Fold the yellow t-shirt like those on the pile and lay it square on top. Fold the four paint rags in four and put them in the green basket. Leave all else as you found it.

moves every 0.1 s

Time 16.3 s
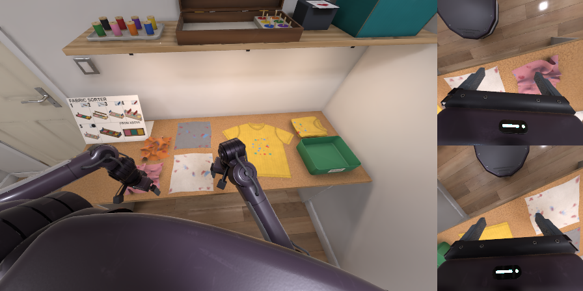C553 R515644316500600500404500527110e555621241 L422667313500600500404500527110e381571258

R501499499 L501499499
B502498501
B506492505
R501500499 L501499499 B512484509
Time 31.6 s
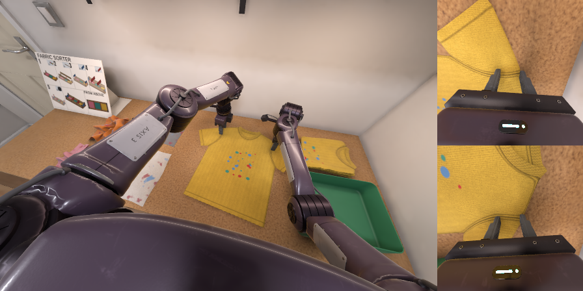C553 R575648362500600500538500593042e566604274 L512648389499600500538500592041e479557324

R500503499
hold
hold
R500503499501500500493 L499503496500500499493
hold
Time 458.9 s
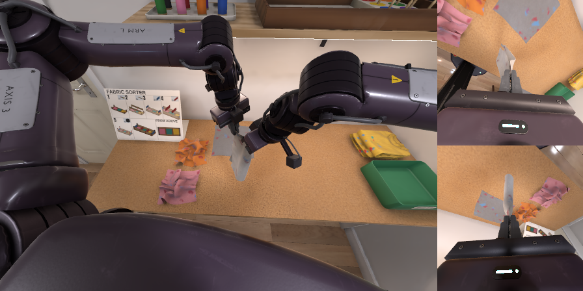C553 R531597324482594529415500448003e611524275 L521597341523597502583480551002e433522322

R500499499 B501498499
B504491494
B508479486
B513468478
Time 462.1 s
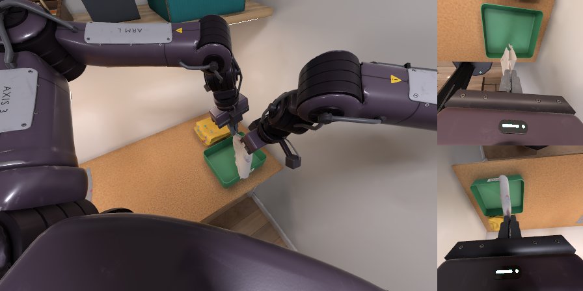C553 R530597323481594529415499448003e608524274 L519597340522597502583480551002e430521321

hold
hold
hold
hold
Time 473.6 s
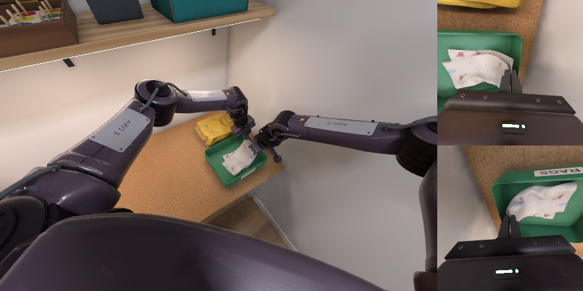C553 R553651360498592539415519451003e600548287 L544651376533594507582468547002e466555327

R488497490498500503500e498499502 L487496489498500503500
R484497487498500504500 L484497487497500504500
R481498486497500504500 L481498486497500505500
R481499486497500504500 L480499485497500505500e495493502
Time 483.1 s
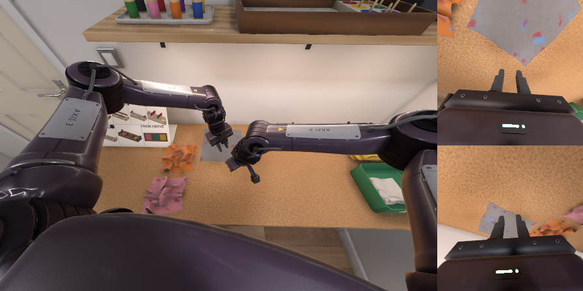C553 R525646335492595531414509450025e595548291 L513646357521598496585484549025e439545328

B486524519
B490517514
B494511508
hold
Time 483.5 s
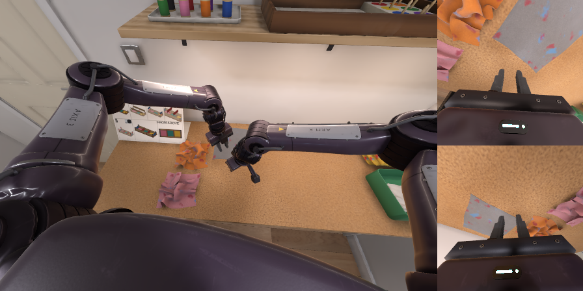C553 R525646335492595531414509450025e596548291 L513646357521598496585484549025e439545328

hold
hold
hold
hold
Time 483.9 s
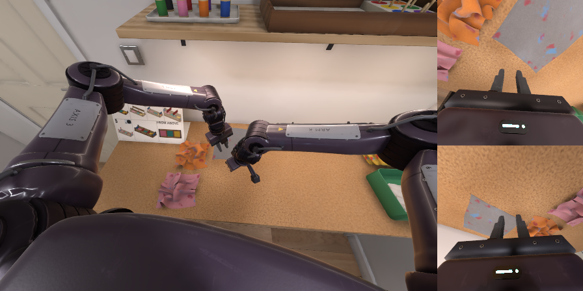C553 R524646335492595531414509450025e593548291 L512646357520598496585484549025e437545328

hold
hold
hold
hold
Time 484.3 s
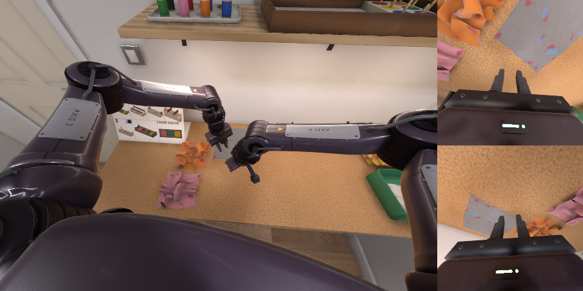C553 R525646335492595531414509450025e594548291 L512646357521598496585484550025e438545328

R502500500500499500500 L500500499500499500500
R503501501500498499500 L499501499500497501500
R505503502499496499500 L498503500500495501500
R508505504498493499500 L497505500500493501500
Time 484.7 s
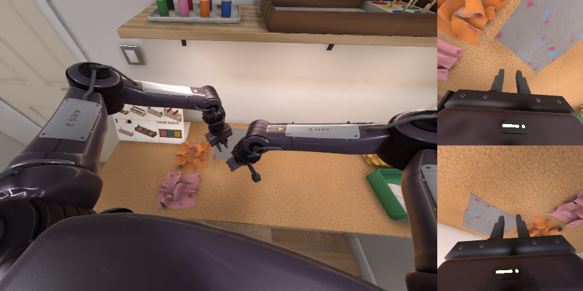C553 R526647336492595530416510447025e594548291 L511647357520598497583485553025e438546328

R512508506497491498500 L496507501499491502500
R514509509497489497500 L495509501499489503500
R516511510497486497500 L494512502499486503500
R517512511496485497500 L493513502499485503500
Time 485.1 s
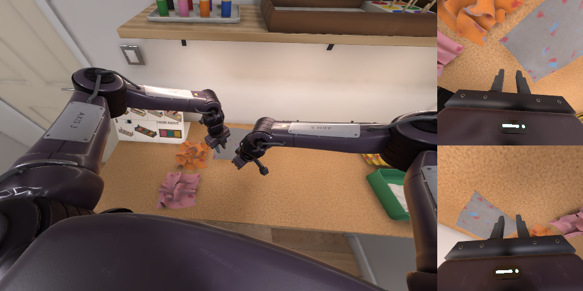C553 R531650339491596525425510435025e595549291 L509650358517599498575488565025e438549328

R518513511496485496500 L493512502500484504500
R517513512496485496500 L494512502500484504500
R518513512496485496500e488500505 L493513502499484503500
R518513512496484496500 L492513502499484503500
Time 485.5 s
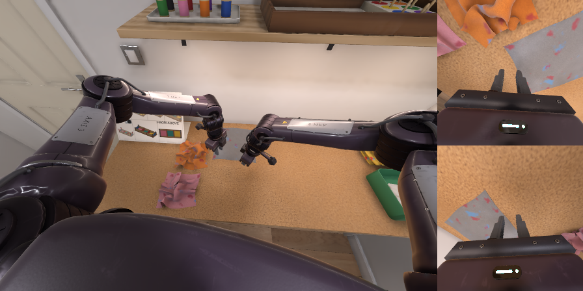C553 R539658345492598515445508417025e592549292 L506657360511599501555493583025e439553328

R518512512496484496500 L493513502499484504500
R518512511496485496500 L493513502499484504500
R519513511496485496500 L493513502499485504500
R518513511496485496500 L493512502499485503500
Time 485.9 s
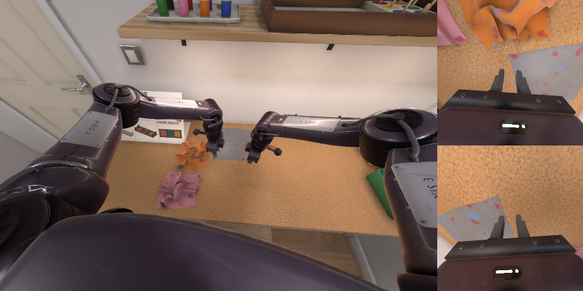C553 R548664351495600507467505406025e586551295 L503663361505600501534498594025e442558328

R516511511497486497500e482517506 L494511502499486503500
R514509509497488497500e483518503 L495510501500487503500
R512508506498491497500e484516503 L496508500500490502500
R509506505499493498500e485513503 L496506500500492502500
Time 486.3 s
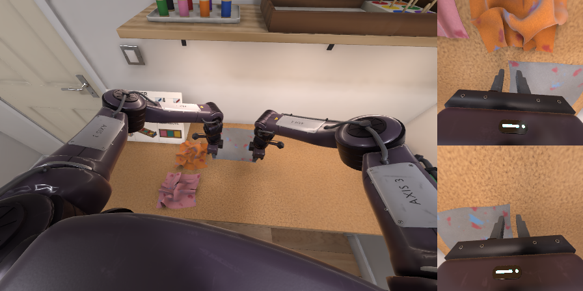C553 R554668356499600501485501401025e579557296 L500668362501600500515499599025e444562327

R506503502499495499500e489511502 L497503500500495501500
R504501501499497499500e490509500 L499501500500497501500
L500500499
L501499498500500500500
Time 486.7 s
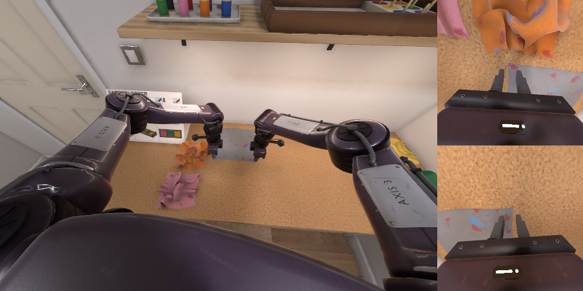C553 R556670357500600500491500400025e577559296 L500670363500600500509500600025e446563327

hold
L500499499
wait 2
R501499498
R501499497
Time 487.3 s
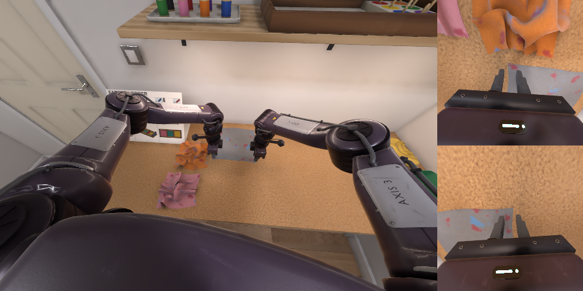C553 R556670357500600500491500400025e577559296 L500670363500600500509500600025e445563327

hold
hold
hold
R500500499 L500500499
R501502498 L500502499
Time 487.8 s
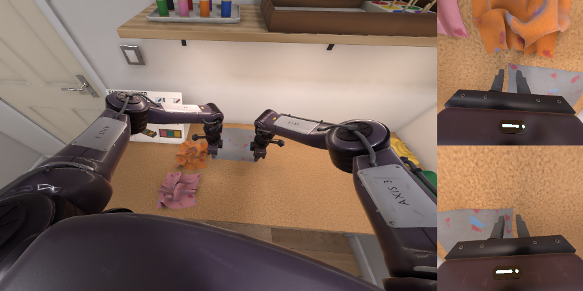C553 R556670357500600500491500400025e577559296 L500670363500600500509500600025e446563327

R501504498e495511499 L500504499
R501506498e494514499 L500506499
R501509498 L500509500
R500511498 L500511500
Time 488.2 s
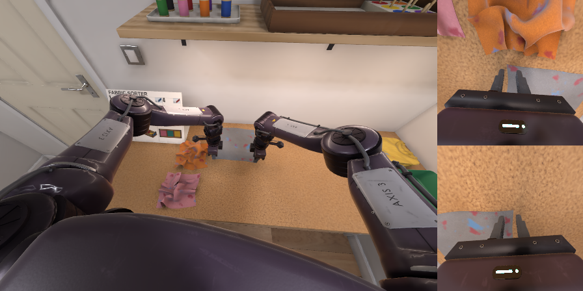C553 R556673357500600500490500400025e576563296 L500673363500600500509500600025e447565327

R500512498 L499512500
R500511498 L500511499
R501509498 L500509500
R501507498 L500507499
